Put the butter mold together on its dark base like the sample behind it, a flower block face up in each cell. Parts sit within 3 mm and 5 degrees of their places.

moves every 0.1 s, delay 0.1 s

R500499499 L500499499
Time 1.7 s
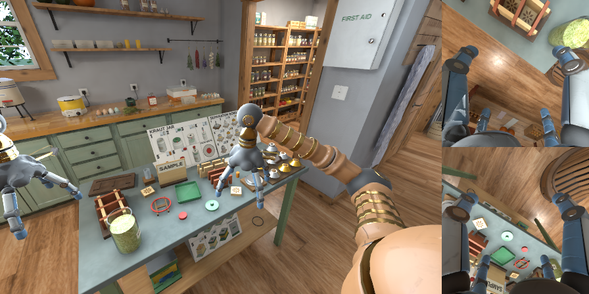C529 R522619384500600500408500460195t500390679i609500679m500609679r391500679e611592350 L351613352500600500592500540196t500610679i610500679m500390679r390500679e338584257 E476529

B502500497
B507500487
B514500475
R501501501 B520500464
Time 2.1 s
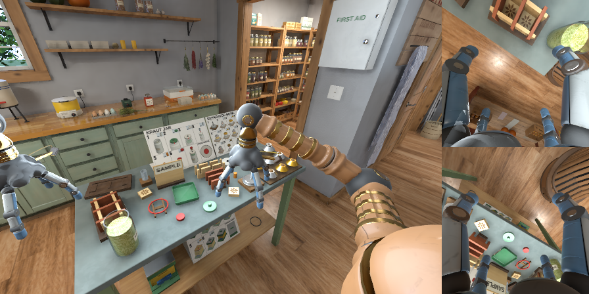C529 R522619385500600500408500460195t500390679i609500679m500609679r391500679e609592352 L351612352500600500592500540196t500610679i610500679m500390679r390500679e338584256 E476529

B526500453
B531499443
B535499436
B538499431
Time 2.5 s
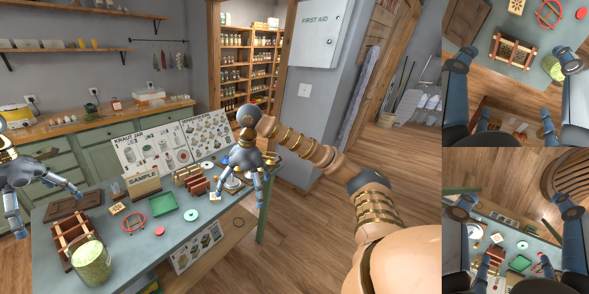C529 R522619385500600500408500460195t500390679i609500679m500609679r391500679e608592352 L351613352500600500592500540196t500610679i610500679m500390679r390500679e338584252 E476529

B540498427
B540498426
B540498427
B538499429
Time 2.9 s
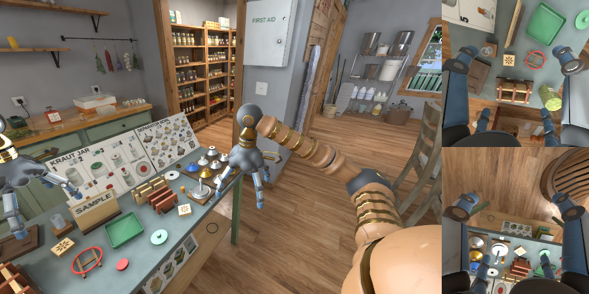C529 R522619384500600500408500460195t500390679i609500679m500609679r391500679e608592351 L351613352500600500592500540196t500610679i610500679m500390679r390500679e338584250 E476529

B535499434
B532499441
B527499450
B521500460
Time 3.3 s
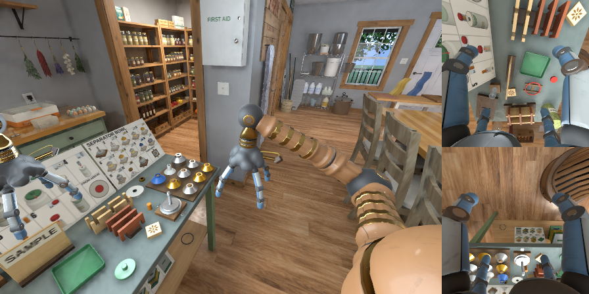C529 R522619384500600500408500460195t500390679i609500679m500609679r391500679e609592350 L351612352500600499592500540196t500610679i610500679m500390679r390500679e338584252 E476529

B516500471
B509500483
hold
hold
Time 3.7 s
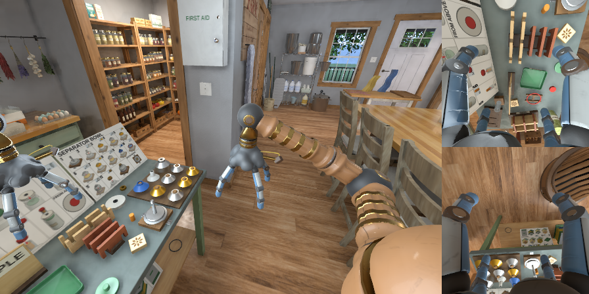C529 R522620383500600500408500460195t500390679i609500679m500609679r391500679e611592349 L351612351500600499592500540196t500610679i610500679m500390679r390500679e338584256 E476529

L500499497
hold
hold
hold
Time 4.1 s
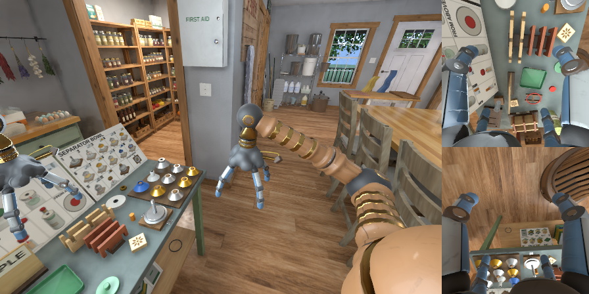C529 R522619384500600500408500460195t500390679i609500679m500609679r391500679e611592351 L351612352500600500592500540196t500610679i610500679m500390679r390500679e338584257 E476529

hold
hold
hold
E512503
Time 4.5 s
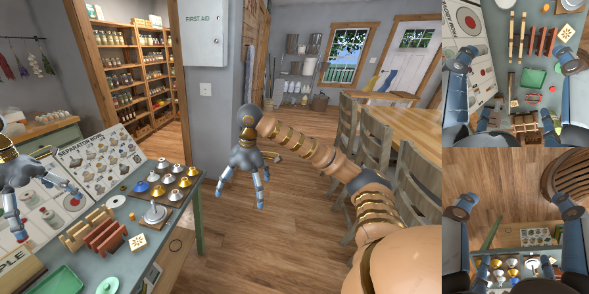C529 R522619384500600500408500460195t500390679i609500679m500609679r391500679e611592350 L351612352500600500592500540196t500610679i610500679m500390679r390500679e338584257 E476529

E537509
E570517
E601525
E624531
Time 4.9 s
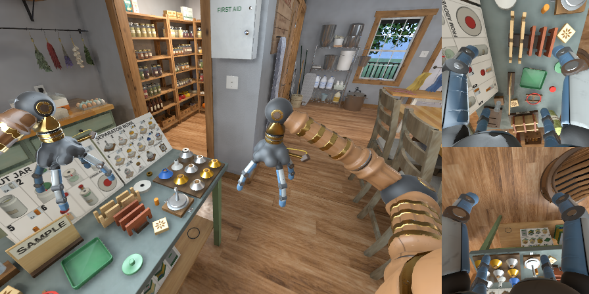C532 R552618377500600500403500478195t500390679i609500679m500609679r391500679e632591327 L378611378500600500597500522196t500610679i610500679m500390679r390500679e347583287 E487531

E637534
E637534
E624530
E599524
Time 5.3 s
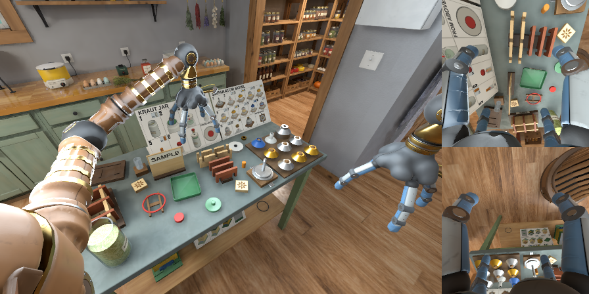C540 R627615323500600500407500536195t500390679i609500679m500609679r391500679e667587237 L483608420500600500593500464196t500610679i610500679m500390679r390500679e407579362 E521540

E565516
hold
hold
hold
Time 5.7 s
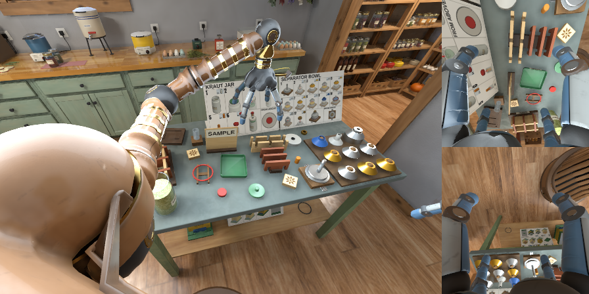C544 R650613283500600500420500560195t500390679i609500679m500609679r391500679e663586190 L538606417500600500580500440196t500610679i610500679m500390679r390500679e449578383 E537544

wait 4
Li503500499r497500499
Li513500495r487500495
Li523500489r477500489
Li529500483r471500483
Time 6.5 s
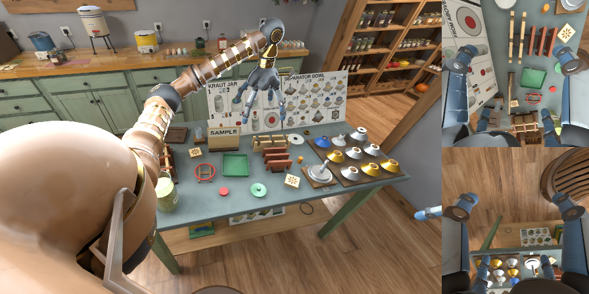C544 R650613282500600500421500561195t500390679i609500679m500609679r391500679e663586188 L540606417500600500579500439196t500610679i614500677m500390679r386500677e450578383 E537544

Li522500484r478500484
Li511500491r489500491
Li505500496r495500496
Li503500497r497500497
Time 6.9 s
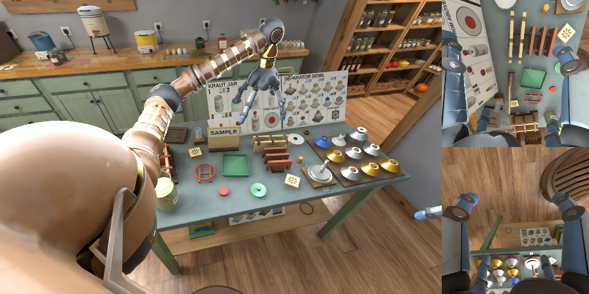C544 R650613282500600500421500561195t500390679i609500679m500609679r391500679e663586188 L540606417500600500579500439196t500610679i641500662m500390679r359500662e450578383 E537544

Li505500495m500501500r495500495
L501501497500502500500t500494500m500506500
L504504493500504500500t500488500m500512500e501498500
L508508487500508500500t500489500m500512500e500489501
L513513480500513500500t500491500m500511500e500486501
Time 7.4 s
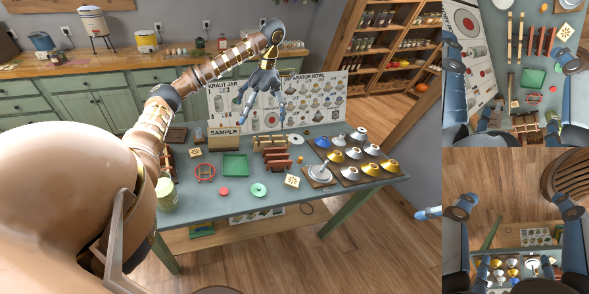C544 R650613282500600500421500561195t500390679i609500679m500609679r391500679e663586188 L541607416500600500577500437186t500603679i640500663m500397679r360500663e450577383 E537544

L516516476500516500500t500494500m500511500e501483501
L517517474500517499500t500495500m500511500e502481501
L517517474500517499500t500494500m500511500e504481501
L517517474499517499500t500493500m500511500e509492501
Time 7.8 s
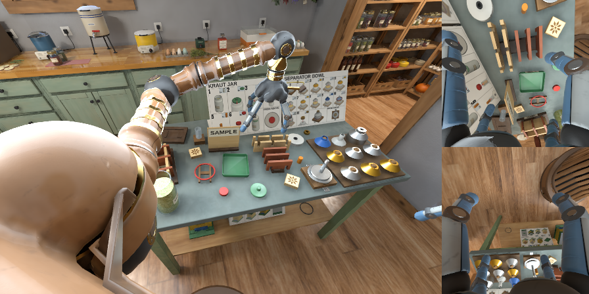C544 R650613282500600500421500561195t500390679i609500679m500609679r391500679e663586188 L548614406499600500560501420161t500592679i640500663m500412679r360500663e449569384 E537544

L517517474499517499500t500492500m500511500e513504501
L517518474499518499500t500492500m500512500
R499499500 L518518473499518499500t500492500m500512500
L519519472500517500500t500492500m500512500
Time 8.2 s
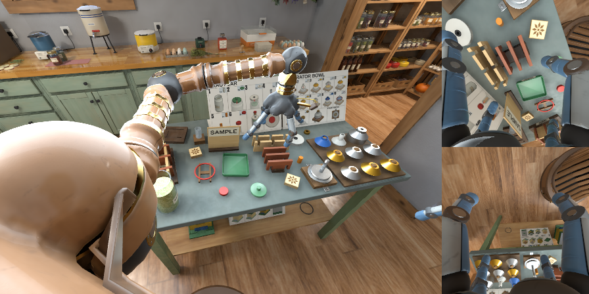C544 R650612282500600500421500561195t500390679i609500679m500609679r391500679e663585189 L556622394500600500537500407137t500583679i640500663m500426679r360500663e453568384 E537544

L520520471500517500500t500492500m500512500e522512499
L521521469500517499500t500492500m500512500e521509499
L521521469500517499500t500491500m500512500
L520522470500517500500t500489500m500513500
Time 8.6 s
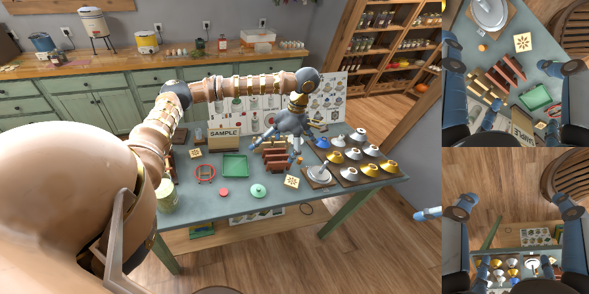C544 R650614282500600500421500561195t500390679i609500679m500609679r391500679e663586188 L566633382500600500510500401112t500572679i640500663m500441679r360500663e462574384 E537544

L520519471500516500500t500488500m500506500
L517519473500516499500t500488500m500506500
L513521479499514499500t500487500m500504500e515510497
L509524486499511499500m500501500
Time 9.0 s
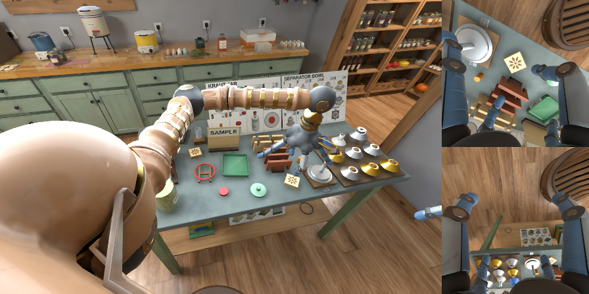C544 R650613282500600500421500561195t500390679i609500679m500609679r391500679e663586189 L574641369499600501484500401087t500558679i640500663m500451679r360500663e471579383 E537544

L505526492500509500500t500492497i504500496m500513496r496500496
L501525496500507500500t500497500i506500495m500501500r494500495
L498519499500505499500t500495499i505500495m500507498r495500495
L498512500t500487496i501500499m500515494r499500499
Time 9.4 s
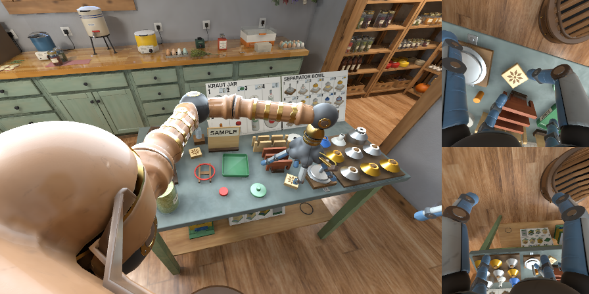C544 R650613282500600500421500561195t500390679i609500679m500609679r391500679e662586189 L578653365499600500469500405067t500546678i640500663m500460677r360500663e475584382 E537544

L498506500t500499500i503500497m500498500r497500497
Lt500504502m500491503
hold
hold
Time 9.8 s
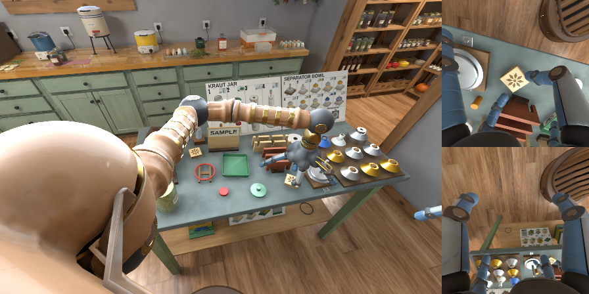C544 R650613282500600500421500561195t500390679i609500679m500609679r391500679e663586189 L578657365500600500468500405063t500543678i645500658m500461677r355500658e474587381 E537544

hold
L499499500500501500500
L499500500
L499504500
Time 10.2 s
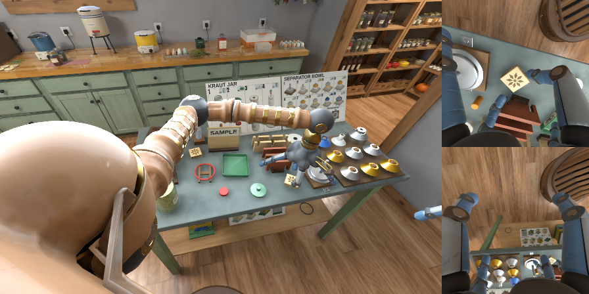C544 R650613282500600500421500561195t500390679i609500679m500609679r391500679e663586189 L578656365500600500467500406070t500545679i646500657m500456679r354500657e474587381 E537544

L499509500
L499513500e502504499
L499515500500501500500e501505499
L499511500
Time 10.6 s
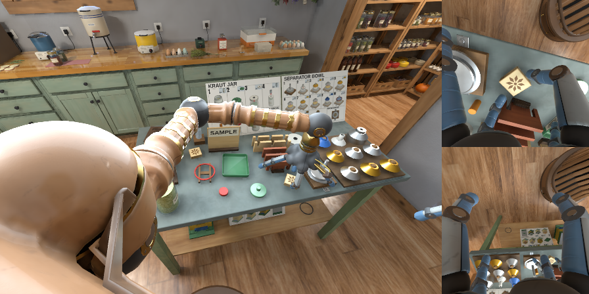C544 R650613282500600500421500561195t500390679i609500679m500609679r391500679e663586189 L578661365500600500467500406070t500545679i646500657m500455679r354500657e475588381 E537544

L499507499
hold
hold
hold
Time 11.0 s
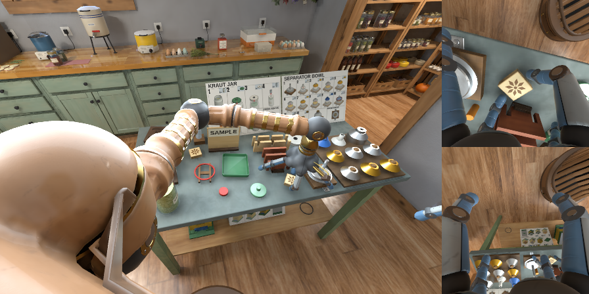C544 R650613282500600500421500561195t500390679i609500679m500609679r391500679e663586189 L578664365500600500466500406070t500545679i646500657m500455679r354500657e475590381 E537544

hold
L498499500
hold
L498499500
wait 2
Lt500497500m500503500
L499500500t500491500m500509500
L499501500t500488500m500512500
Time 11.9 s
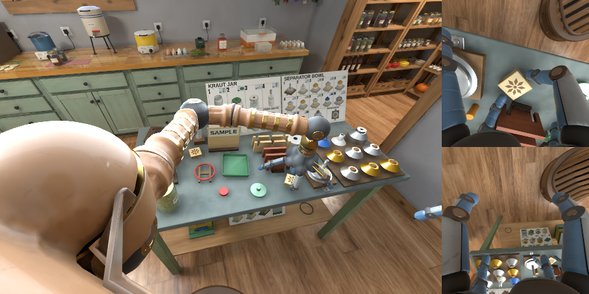C544 R650613282500600500421500561195t500390679i609500679m500609679r391500679e663586189 L578664365500600500466500406067t500543679i646500657m500457679r354500657e474590381 E537544

Lt500488500m500512500
L498501500t500498499i499500501m500504498r501500501
Lt500494496i494500505m500511494r506500505
Lt500489494i492500506m500518491r508500506
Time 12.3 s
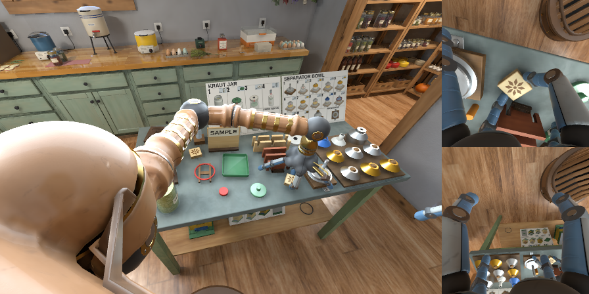C544 R650613282500600500421500561195t500390679i609500679m500609679r391500679e663586189 L578664365500600500466500406055t500537680i645500658m500462680r355500658e474590381 E537544

L499498500t500489494i492500506r508500506
L497493500t500488495i492500506m500518493r508500506
L494487500i492500505r508500505
L485477503i492500505r508500505
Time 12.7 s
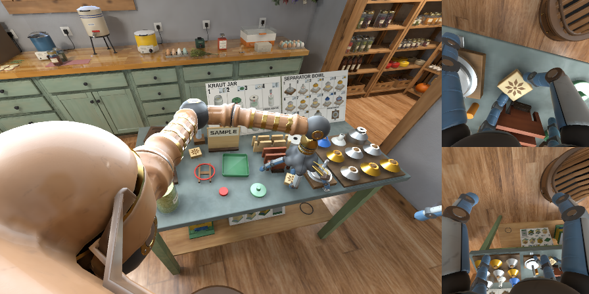C544 R650613282500600500421500561195t500390679i609500679m500609679r391500679e662586189 L577663365500600500466500406053t500536678i635500666m500464678r365500666e474590381 E537544

L475469506i492500505r508500505
L469464508i492500504r508500504e471480506
L466461508i493500504r507500504
L465460508i494500504r506500504
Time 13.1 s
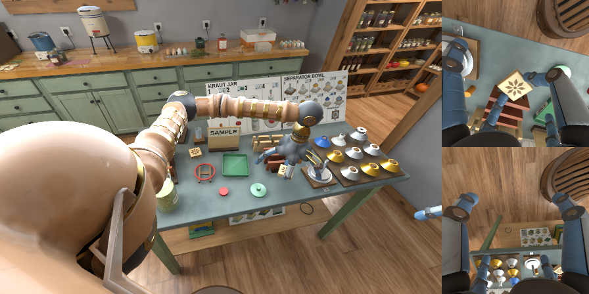C544 R650613282500600500421500561195t500390679i609500679m500609679r391500679e663586188 L566649368500600500466501406053t500536678i625500672m500464679r375500672e464584383 E537544

L465461509
L464462511i494500503r506500503e470481500
L463464513e468481499
L460469515i496500502r504500502e465484497
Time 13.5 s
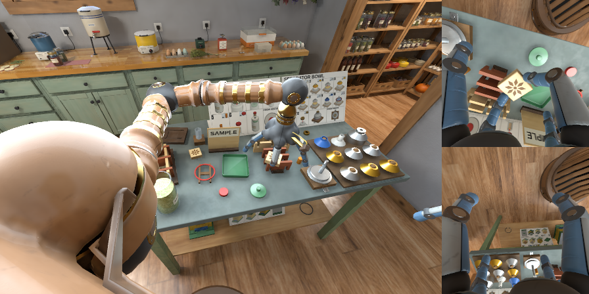C544 R650614282500600500421500561195t500390679i609500679m500609679r391500679e663587188 L551633373501600500466501406053t500536678i618500676m500464679r382500676e449576384 E537544

L458472518500499501500e463483496
L457475521500497501500e460469493
L456480522499495501500e461472490
L456483524499494500500e461484488
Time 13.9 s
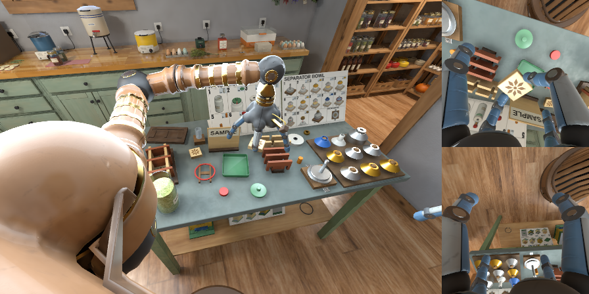C544 R650614282500600500421500561195t500390679i609500679m500609679r391500679e663587188 L533621381500600501469501405053t500536678i616500677m500464679r384500677e431567381 E537544

L455489525500494500500e463497487
L455491528500494501500e466498487
L456495528500494501500e470499487
L456496528500494500500e471501486
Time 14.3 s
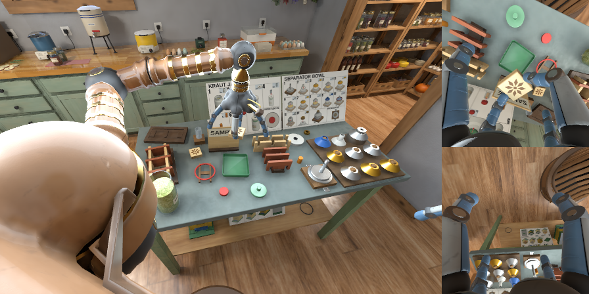C544 R650613282500600500421500561195t500390679i609500679m500609679r391500679e663586189 L513616393500600500478500403053t500536678i616500677m500464679r384500677e413561375 E537544

L456497528500494500500e473503486
L456500528500494501500e475501486
L456502527501494501500
L456504527501494501500
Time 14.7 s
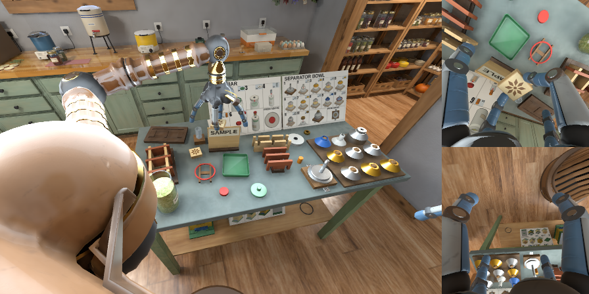C544 R650613282500600500421500561195t500390679i609500679m500609679r391500679e663586189 L494615407501600499487500401053t500536678i616500677m500464679r384500677e399561368 E537544

L457507527500495500500e482506488
L458510528500495500500e483505488
L458512528501495501500e488506491
L459515526501495501500e489509492
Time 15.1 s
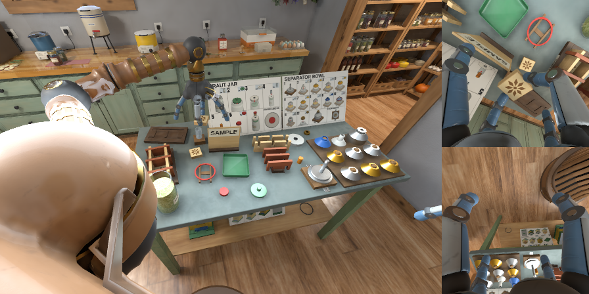C544 R650613283500600500421500561195t500390679i609500679m500609679r391500679e663586189 L474619419501600499495499400053t500536678i616500677m500464679r384500677e390564361 E537544

L459516526501495501500e490509492
L460517526501495501500e493509494
L460518526501495500500e494508495
L461520524501495500500
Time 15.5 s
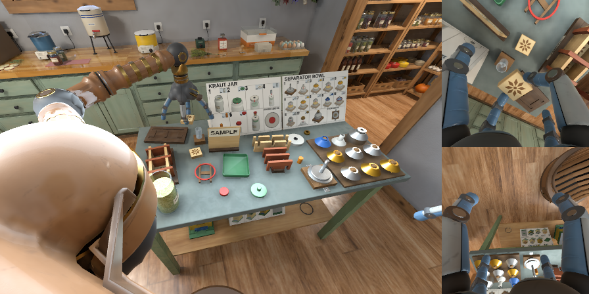C544 R650613283500600500421500561195t500390679i609500679m500609679r391500679e663586189 L456627432501600499502499400053t500536678i616500677m500464679r384500677e385568357 E537544

L462524522501495501500
L466530519
L470536515e499518497
L475538510e500517498
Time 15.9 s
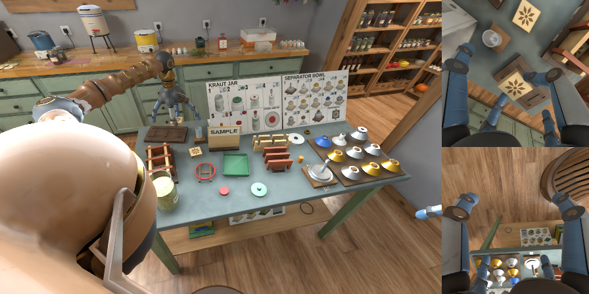C544 R650612283500600500421500561195t500390679i609500679m500609679r391500679e664585189 L440639442501600499508499400053t500536678i616500677m500464679r384500677e383574355 E537544

L480535507
L484530505e502523498
L488522504
L493515501
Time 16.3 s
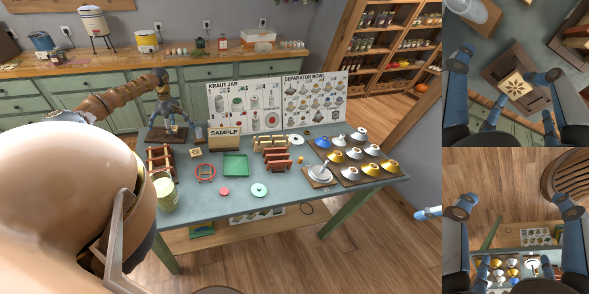C544 R650613283500600500421500561195t500390679i609500679m500609679r391500679e664586189 L431655446501600499508499400053t500536678i616500677m500464679r384500677e382583353 E537544

L498508499
L500503499
hold
hold
